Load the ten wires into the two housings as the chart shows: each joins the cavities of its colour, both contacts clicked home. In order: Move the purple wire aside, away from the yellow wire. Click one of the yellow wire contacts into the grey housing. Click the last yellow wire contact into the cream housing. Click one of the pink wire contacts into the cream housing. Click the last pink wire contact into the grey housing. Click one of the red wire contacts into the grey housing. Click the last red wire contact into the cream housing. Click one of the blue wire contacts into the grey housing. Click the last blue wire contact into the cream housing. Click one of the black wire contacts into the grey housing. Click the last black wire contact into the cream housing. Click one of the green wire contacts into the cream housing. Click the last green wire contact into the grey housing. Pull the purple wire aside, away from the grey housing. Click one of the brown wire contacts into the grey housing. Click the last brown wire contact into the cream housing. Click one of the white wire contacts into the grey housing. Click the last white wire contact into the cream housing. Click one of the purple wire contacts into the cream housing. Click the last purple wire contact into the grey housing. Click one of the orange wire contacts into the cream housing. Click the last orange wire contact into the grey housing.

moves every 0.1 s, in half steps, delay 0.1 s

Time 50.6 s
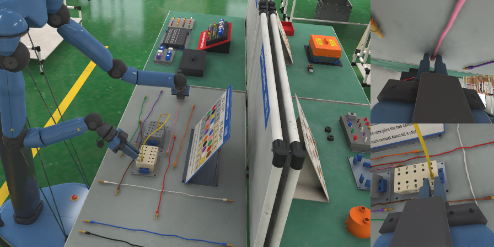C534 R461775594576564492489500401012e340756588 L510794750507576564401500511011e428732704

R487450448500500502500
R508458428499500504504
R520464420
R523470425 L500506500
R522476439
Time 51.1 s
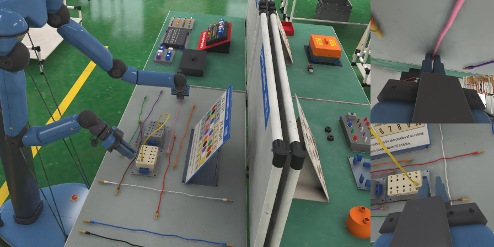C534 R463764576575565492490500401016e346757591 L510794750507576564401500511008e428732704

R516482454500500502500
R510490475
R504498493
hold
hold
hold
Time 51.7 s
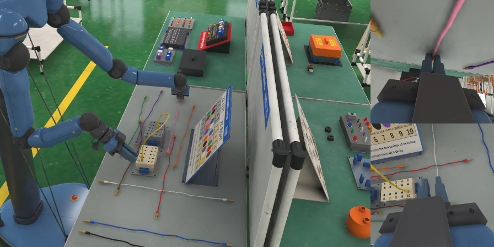C534 R465762570575566492490500401016e351757591 L510794750507576564401500511008e428732704

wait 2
R504500501
hold
R502500502
hold
R500500500
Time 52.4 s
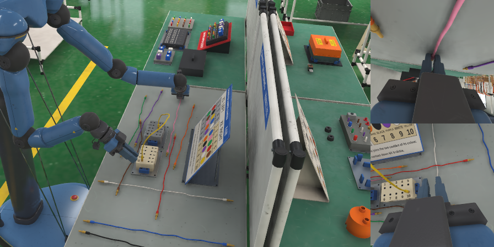C534 R465762570575566492490500401016e351757591 L510794750507576564401500511008e428732704

L500500500495498497500
L503488497488498491500
L502466502481496483500
L493444513476492480500
L485430529472490479500
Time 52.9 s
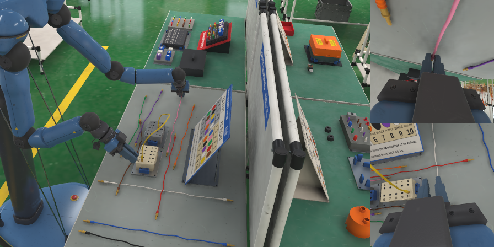C534 R465762570575566492490500401016e351757591 L510788751514583554401512507008e423737706

L480422545472490479500
L473420556473490482500
L470420561477490485500
L470422563479490485500
L467422564479490485500
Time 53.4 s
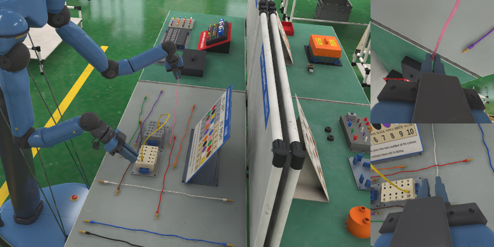C534 R465762570575566492490500401016e351757591 L503766766526590535405530492008e417739717

L465422566479488485500
L464424568479488483500
L462426567480488481500
L461424565480488481500
L459424565480486481500
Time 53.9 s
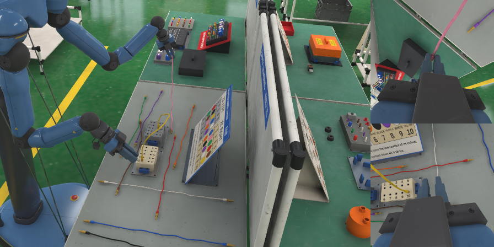C534 R465762570575566492490500401016e351757591 L492745784538590520413542475008e415734732

L459424565480486479500
L457426562479486477500
L454426559477484476500
L451430553477484476500
L452438542477484474500
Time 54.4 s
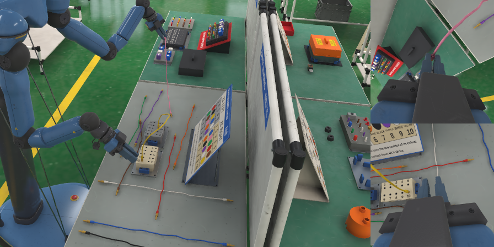C534 R465762570575566492490500401016e351757591 L480725800555583509428552454008e409728748

L454446531477484476500
L457454517474484478500
L459464501472486477500
L460476485470486479500
L464488469469488483500
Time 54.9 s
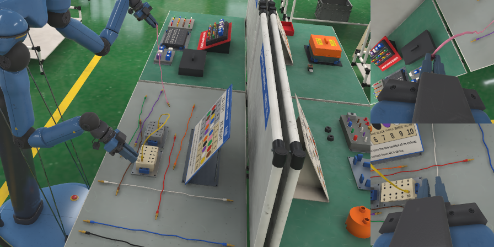C534 R465762570575566492490500401016e351757591 L468713803571570499449551431008e398729755

L465498453466490486500
L469508436463492490500
L470518422463494492500
L473526408462496494500
L478532399464498494500
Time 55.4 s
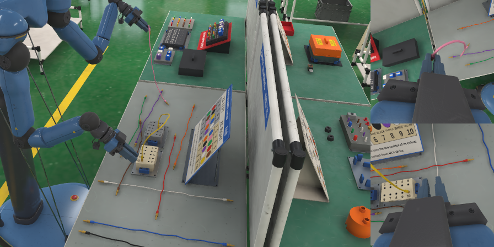C534 R465762570575566492490500401016e351757591 L459716784579560484460530414008e390740745

L483536394466500496500
L487538393465502500500
L489540391467504503500
L491540392469504503500
L493538392470506504500
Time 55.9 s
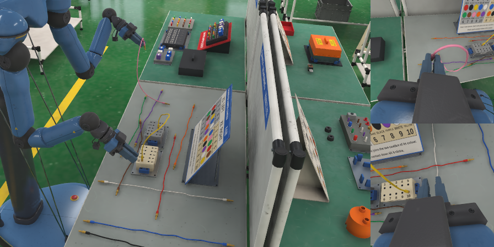C534 R465762570575566492490500401016e351757591 L456726755579551466459502409008e382752725

L496536388472506506500
L498534389475506511500
L500530389477508513500
L502526390479508514500
L504524390480506516500
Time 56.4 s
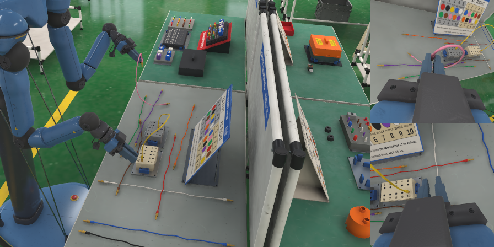C534 R465762570575566492490500401016e351757591 L456735725572548450455476414008e374757706

L504522388482506516500
L506520389482504515500
L506520389485502511500
L504520390488500510500
L502520392490498506500
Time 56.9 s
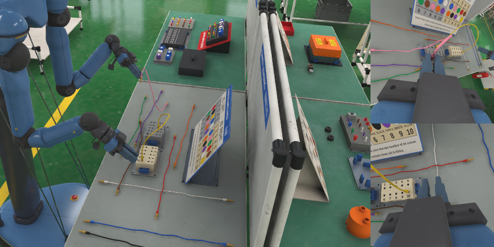C534 R465762570575566492490500401016e351757591 L458741694564549441458458420008e363757695

L500520391493498505500
L498520391498498502500
L497520393502498498500
L497520393507498497500
L497522395509496498500
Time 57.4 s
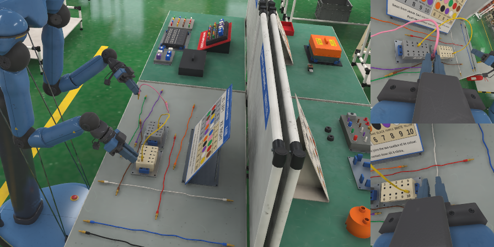C534 R465762570575566492490500401016e351757591 L457747662565550443461457418008e350756696

L497524395509496496500
L499524393512496494500
L501524394513494497500
L503526394513492497500
L509530395515490497500
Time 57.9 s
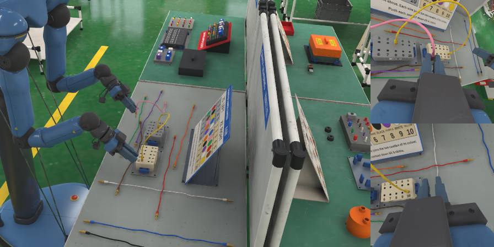C534 R465762570575566492490500401016e351757591 L458753636569553452465466413008e356757703

L514532399519488498500
L529538408522486501500
L544548424524484501500
L559554446526482502500
L568558470529480500500
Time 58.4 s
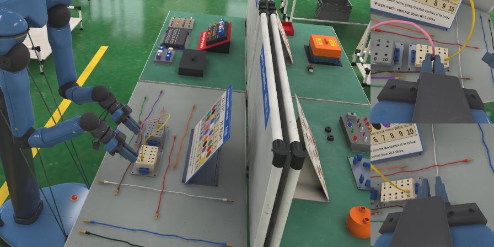C534 R465762570575566492490500401016e351757591 L468766613575562475479486403008e375756686

L562552487524482501500
L546542496518486500500
L527526498510492500500
L508510500504498499500
hold
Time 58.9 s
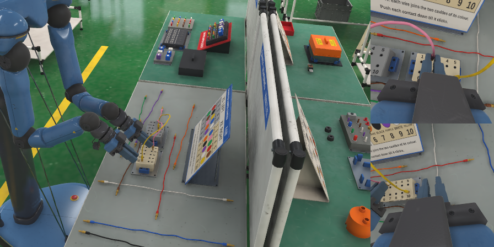C534 R465762570575566492490500401016e351757591 L478775611576564492490500401008e383753676

hold
hold
L496502499
L492504498
hold
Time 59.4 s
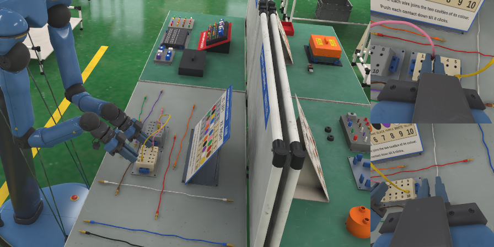C534 R465762570575566492490500401016e351757591 L477775611577564492489500401008e383754677

L498504502
L498512502
L500520500
L500514500
L500508500500500502500
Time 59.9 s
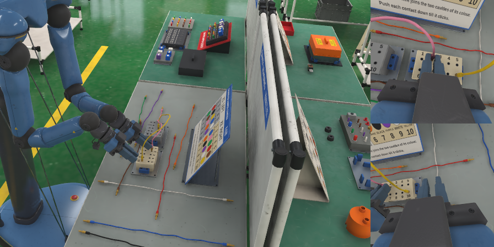C534 R465762570575566492490500401016e351757591 L477778611577563492489500401008e382754677

hold
hold
L500514500502500502500
L498522500501500504500
L498526500
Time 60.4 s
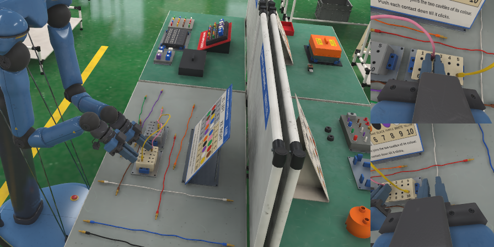C534 R465762570575566492490500401016e351757591 L477779611577564492490500401008e382754677

L498530502501500506500
L498528502
L500522500
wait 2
L500514500501500504500
L500506500502500502510
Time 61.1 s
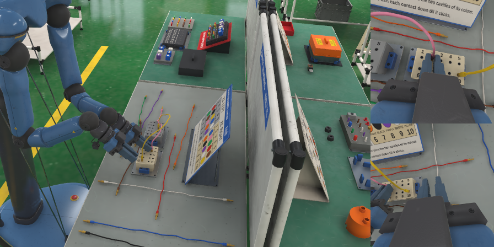C534 R465762570575566492490500401016e351757591 L477781611577563492490500401008e382754677

L502504500500500502504
hold
hold
hold
hold
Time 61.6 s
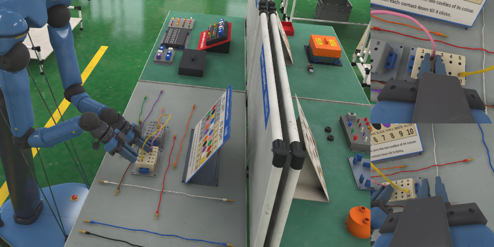C534 R465762570575566492490500401016e351757591 L477781611577564492490500401012e382754677

hold
hold
L496496501
L477482503
L456464505502502500500
L452438502
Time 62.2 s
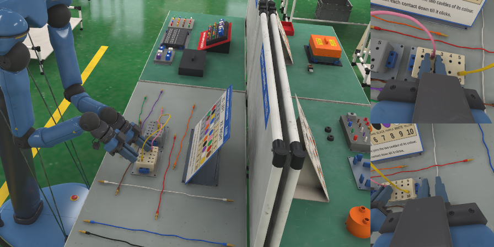C534 R465762570575566492490500401016e351757591 L474778612576564492490500401012e380755679

L459416499503504503500
L473402502507506506500
L485400511511508507504
L495422532518514510500
L499448551523520515500
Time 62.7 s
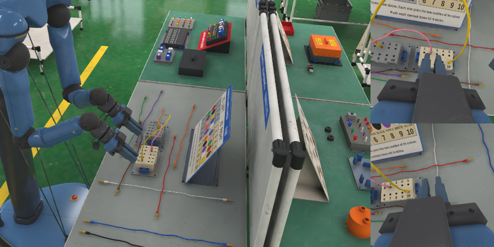C534 R465762570575566492490500401016e351757591 L465755614573568492483506402012e382753675

L501476568525522516500
L501496580526522514500
L501508588528520514500
L502514591528520514500
L501512588528522512500
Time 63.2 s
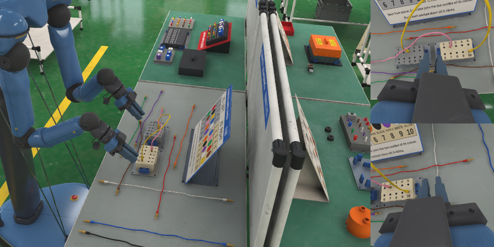C534 R465762570575566492490500401016e351757591 L465752634561579496461525411016e383754681

L500510584528522512500
L501506580528522510500
L501504578528522510500
L502504574528522510500
L503506570529522508500
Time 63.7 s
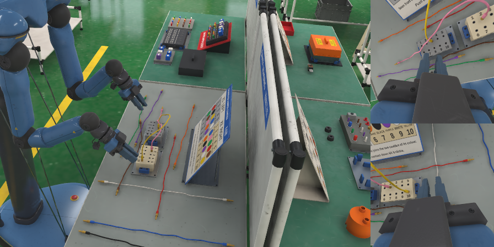C534 R465762570575566492490500401016e351757591 L465754657552585505440540431016e383755687

L505510569529522508500
L508514567528522510500
L509518568528520512500
L509520568528520514500
L514522567528520514500
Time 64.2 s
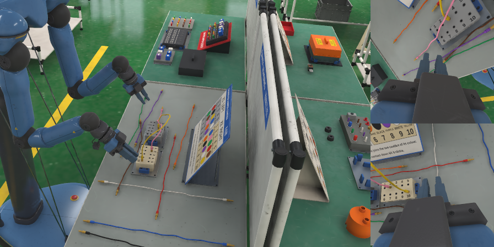C534 R465762570575566492490500401016e351757591 L467758676545588517423548457016e383756690

L518520566527518516500
L524516567527516518500
L528514568529516519500
L532512569526514520500
L536512568526512522500
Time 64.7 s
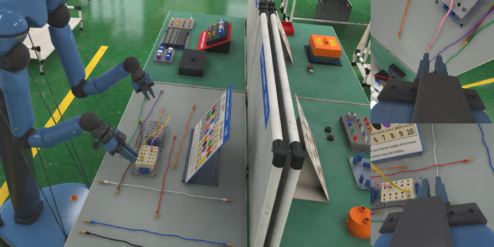C534 R465762570575566492490500401016e351757591 L473763694534588533410541483016e389754691

L537512566525512526500
L536516559523512528500
L532522550520512529500
L528532541518510529500
L518552529516508528500
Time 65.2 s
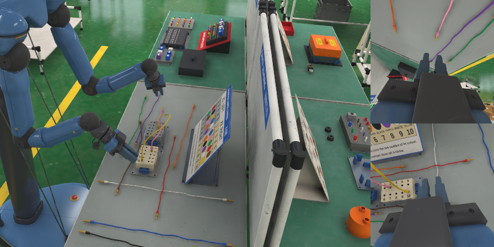C534 R465762570575566492490500401016e351757591 L483768711515586548401517501016e402750692

L509570514513508525500
L502572502509508516500
L497560497507506508500
L497534495
L498510498
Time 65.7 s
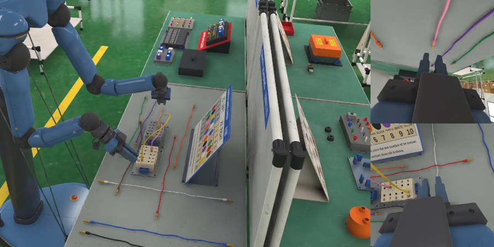C534 R465762570575566492490500401016e351757591 L484785713504583556400500508016e404749692

hold
hold
L503520507
L505542513
L504540511
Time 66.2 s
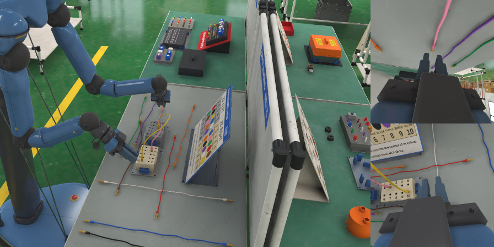C534 R465762570575566492490500401016e351757591 L485789714504583556400500507016e403749692

L501528504
L500518500
L498512500
hold
hold
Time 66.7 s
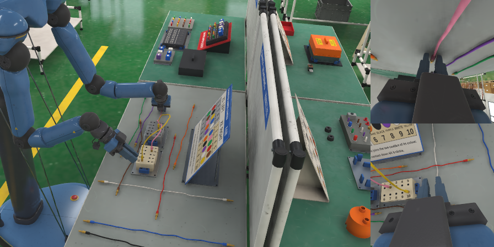C534 R465762570575566492490500401016e351757591 L485795715505583556400500507016e403749692

hold
L498506500500500502484
hold
hold
hold
